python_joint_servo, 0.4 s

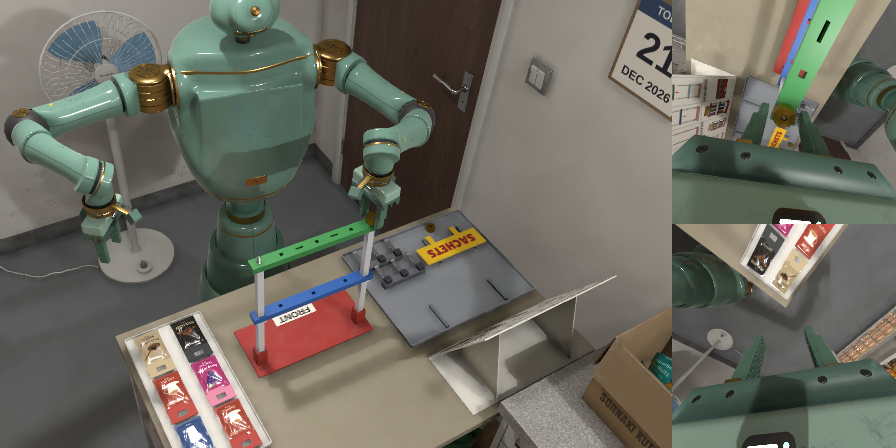R joints 94 76 -83 108 -128 120 -69, 399 -411 352, 1 0 -100, 87 -49 0, 55. L joints 89 28 -66 80 141 -146 -142, 520 174 403, 0 0 -100, -94 -33 0, 41. Torso joints 454. Base. Camera 1577 -382 1543, -65 29 -70, 34 94 7
right.servo_j([1.634, 1.329, -1.441, 1.886, -2.242, 2.101, -1.211])
right.gripper.move(0.055)
left.servo_j([1.554, 0.484, -1.145, 1.403, 2.458, -2.546, -2.472])
left.gripper.move(0.041)
torso.move(0.454)
base.move(0.000, 0.000, 0.000)

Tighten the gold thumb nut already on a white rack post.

left.servo_j([1.700, 0.529, -1.385, 1.407, 2.420, -2.266, -1.705])
